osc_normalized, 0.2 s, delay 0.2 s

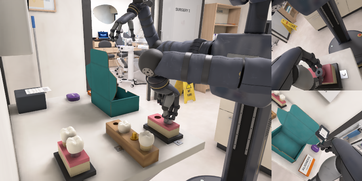R 338 -493 303, 0 0 -100, 100 0 0, 96, tips 15 -12 123, 21 106 124, 4 106 125, -13 107 122, -28 104 102. L 461 -48 72, -1 -1 -100, 95 30 -1, 16, tips 13 -30 124, 24 -62 126, 6 -61 124, -10 -43 56, -22 -42 51. Camera 912 346 346, -59 -75 -30, -79 61 2

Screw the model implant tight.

[0.000, 0.000, 0.000, 0.000, 0.000, 0.000, -1.00, 0.000, 0.000, 0.000, 0.000, 0.000, 0.000, 0.000, 0.000, 0.000, 0.000, 0.000, 0.000, 0.000, 0.000, 0.000, 0.000, 0.000, 0.000, -0.003, 0.003, 0.189, 0.46, 0.001, 0.026, 0.001, 0.000, -0.022, 0.000, 0.000, -0.025, 0.004, 0.001, 0.002, 0.007, 0.000, 0.000, 0.000]
